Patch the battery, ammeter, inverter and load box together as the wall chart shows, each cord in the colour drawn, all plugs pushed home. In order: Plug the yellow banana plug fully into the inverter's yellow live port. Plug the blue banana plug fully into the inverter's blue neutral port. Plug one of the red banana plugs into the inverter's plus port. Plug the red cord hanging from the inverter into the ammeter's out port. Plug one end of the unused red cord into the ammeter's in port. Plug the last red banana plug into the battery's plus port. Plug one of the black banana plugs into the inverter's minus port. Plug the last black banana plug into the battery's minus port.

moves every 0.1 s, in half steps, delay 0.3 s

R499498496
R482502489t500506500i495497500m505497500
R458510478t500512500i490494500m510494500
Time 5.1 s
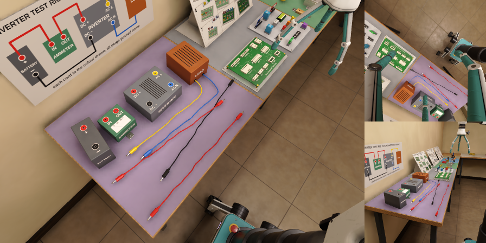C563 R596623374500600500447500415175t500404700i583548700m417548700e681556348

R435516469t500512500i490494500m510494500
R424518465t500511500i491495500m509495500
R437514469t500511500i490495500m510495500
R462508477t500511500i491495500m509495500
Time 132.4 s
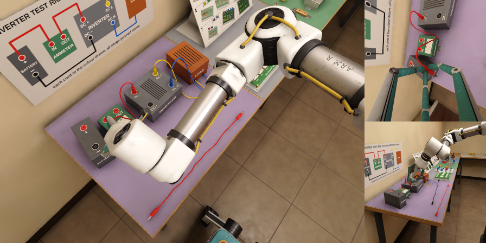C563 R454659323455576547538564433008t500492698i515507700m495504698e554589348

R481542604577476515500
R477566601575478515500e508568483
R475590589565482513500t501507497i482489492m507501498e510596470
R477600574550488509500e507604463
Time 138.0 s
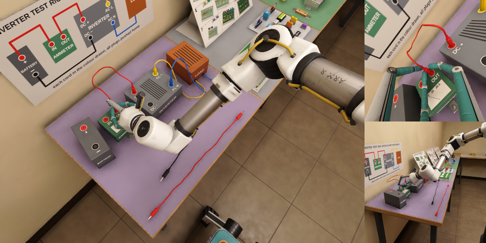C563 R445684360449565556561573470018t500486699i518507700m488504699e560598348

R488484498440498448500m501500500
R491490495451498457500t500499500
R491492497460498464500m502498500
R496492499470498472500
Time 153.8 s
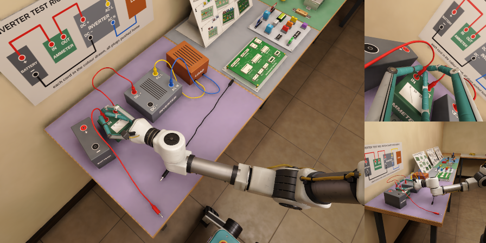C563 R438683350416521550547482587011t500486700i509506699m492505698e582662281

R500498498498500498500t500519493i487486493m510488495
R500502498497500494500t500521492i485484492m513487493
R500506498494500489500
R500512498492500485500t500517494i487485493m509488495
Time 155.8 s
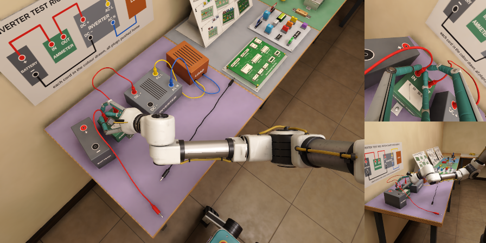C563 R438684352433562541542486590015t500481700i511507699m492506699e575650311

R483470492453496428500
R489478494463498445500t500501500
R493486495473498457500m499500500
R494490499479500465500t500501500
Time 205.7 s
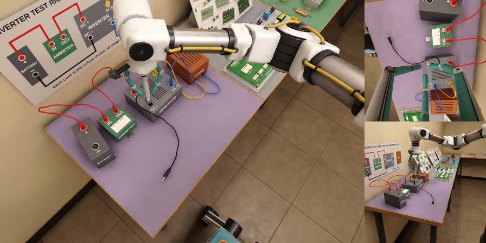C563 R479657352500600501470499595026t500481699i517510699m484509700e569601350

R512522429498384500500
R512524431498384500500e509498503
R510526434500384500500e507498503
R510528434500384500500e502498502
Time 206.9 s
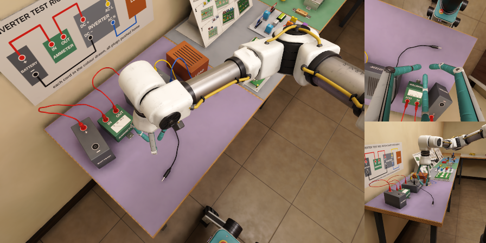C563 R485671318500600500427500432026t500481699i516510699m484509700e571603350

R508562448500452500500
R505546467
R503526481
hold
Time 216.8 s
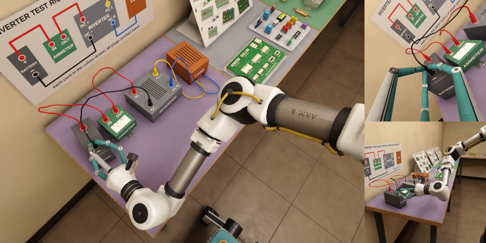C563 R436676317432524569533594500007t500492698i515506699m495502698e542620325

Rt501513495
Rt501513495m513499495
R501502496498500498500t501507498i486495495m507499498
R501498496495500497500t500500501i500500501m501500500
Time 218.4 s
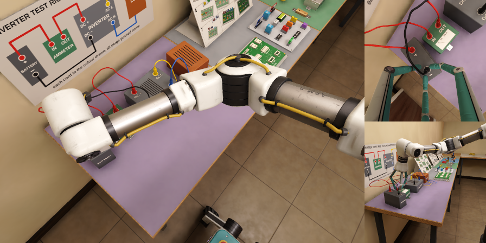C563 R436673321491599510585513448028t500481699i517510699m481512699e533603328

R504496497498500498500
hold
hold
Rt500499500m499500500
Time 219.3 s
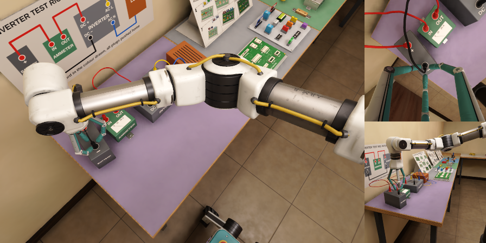C563 R436673319500600500585500448022t500482699i515509699m485509699e528600324

Rt500503500i496498500m503498500
Rt500503500i496497500m503498500
Rt500503500i496497500m503498500
Rt500503501i496497500m503498501
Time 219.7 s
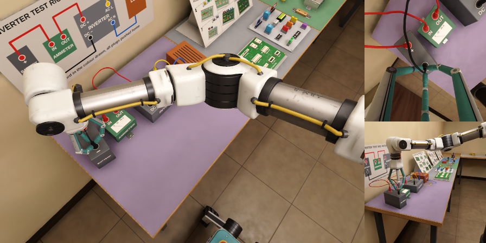C563 R436673319500600500585500448013t500486699i510506699m489506699e528600324

Rt500503501i501500500m503498501
Rt500499500m504498500
Rm505497500
Rt500509497i489493496m509495496
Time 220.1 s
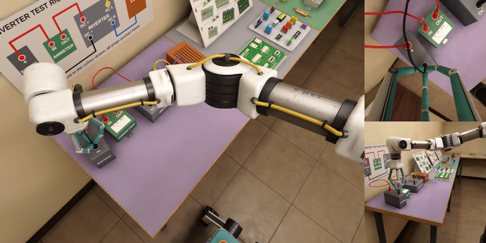C563 R436673319500600500585500448006t500489699i507504700m492504699e528600324

Rt500518494i478487490m519489490
Rt500520493i475486489m522488488
Rt500521491i473484486m524486486
R500504498t500521491
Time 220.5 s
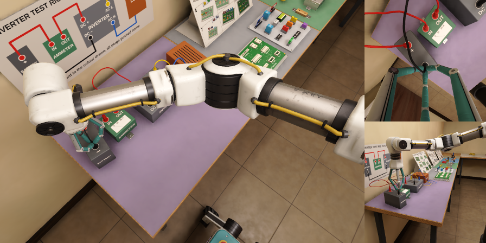C563 R436673319500600500585500448002t500491699i507504699m496503700e528600324

R500512498
R502522498t500522491i471483484m526484485
R502530498t500524490i467480482m529482483
R502538498t500527487i464478479m532480480
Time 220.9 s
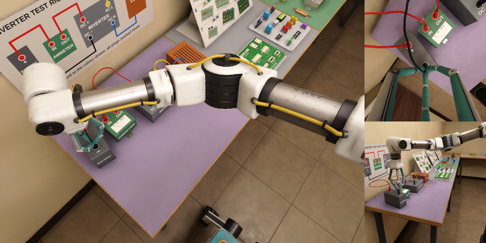C563 R436673319500600500585500448001t500492698i507505700m496503699e528600324

R500546500t500528487i462478478m533479479
R500548500
Rm533479480
hold
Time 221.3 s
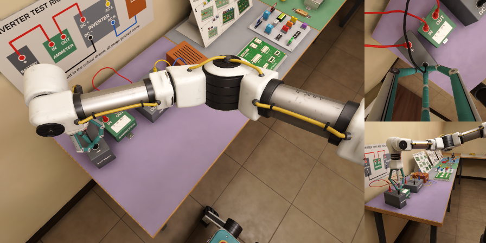C563 R436673319499600500585501448001t500493698i507505699m497503698e527601323

hold
R502522498t500526488i463478480m531480482
R501498496t500512494i478487489m516488490
R501482496t500488500i505503499m490504500
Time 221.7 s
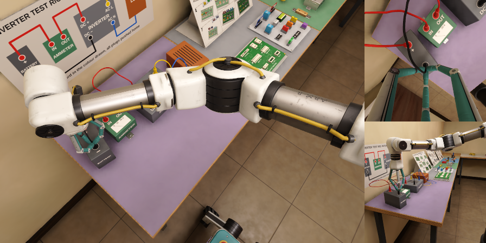C563 R435673319499600500585501448001t500493698i508505698m497504697e527601323

R501464496t500472502i522513501m473514502
R501430496t500470503i527515502m469517503
R503398495500500502500t500482502i520511502m480512502
R503370495t500496500i506503500m494503500
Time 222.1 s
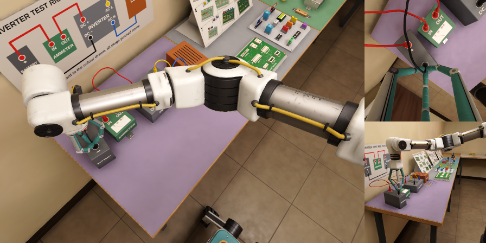C563 R436673319501600500585499448008t500487697i509506697m494504696e527600324

R503352495
R514350484500502500500e498418525
R526360470500506500500e509404535
R547386448500526500500e525398547
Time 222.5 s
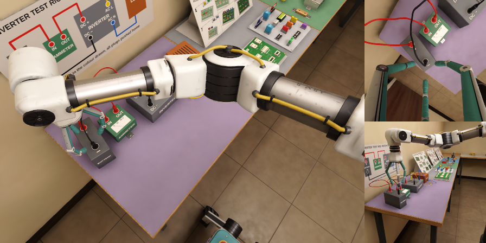C563 R435656319499600500585500448062t500463700i532519700m468519699e527592327

R563416434500548498500e537412547
R572446425500564498500e541428542
R573466422498568498500e538452535
R565482432498558498500e528476524
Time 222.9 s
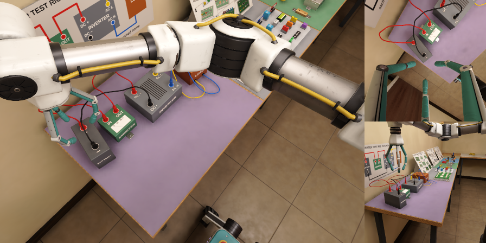C563 R440634314499600500581501441061t500463700i532518699m468518699e531577334

R552490444498544498500e519490515
R531494463498526498500e511502508
R515496480e505504503
Re502502502
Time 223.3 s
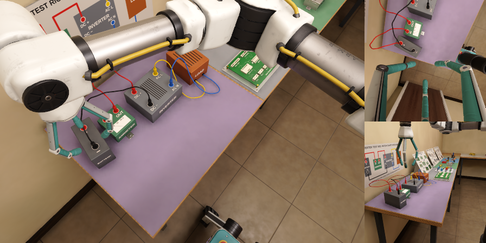C563 R452628302499600500555501417061t500463700i532518699m468518699e536570339

hold
hold
hold
hold
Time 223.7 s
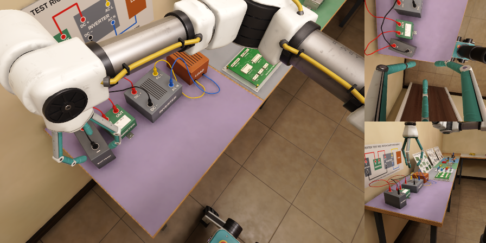C563 R455628299499600500548500412061t500463700i532518699m468518699e536570340

hold
hold
hold
hold
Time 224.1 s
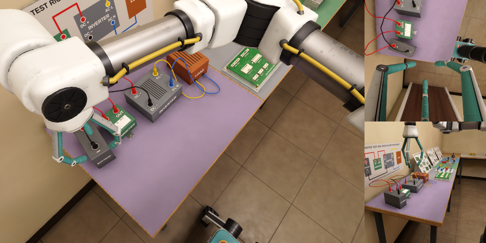C563 R455628299499600500548500412061t500463700i532518699m468518699e536570340

hold
hold
hold
hold
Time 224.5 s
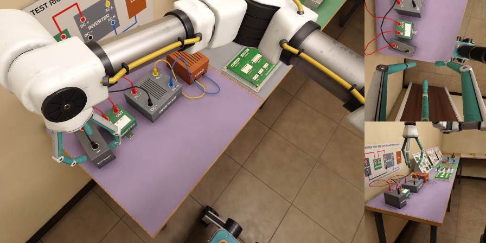C563 R455628299499600499548500412061t500463700i532518699m468518699e536570340

done
